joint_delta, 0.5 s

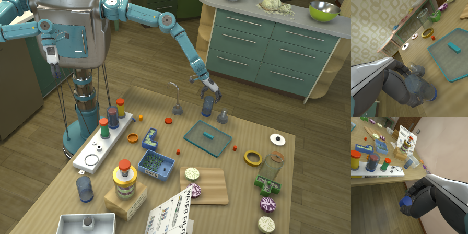R joints 84 18 -85 125 47 -95 86, 376 12 280, 0 0 -100, 96 28 0, 22, tips 14 25 124, 21 63 125, 4 62 125. L joints 71 85 -114 51 82 -27 58, 286 814 115, 0 1 -100, -33 -95 0, 67, tips 15 -5 124, 21 -88 125, 4 -88 126. Torso joints 437. Base. Camera 1531 534 1146, -72 6 -69, -1 100 9

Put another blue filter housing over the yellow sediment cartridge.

R500500500500500500500485t502515496i500489496m501496499 L500500500500499500500485t500493500i500509500m500509500 B500500500
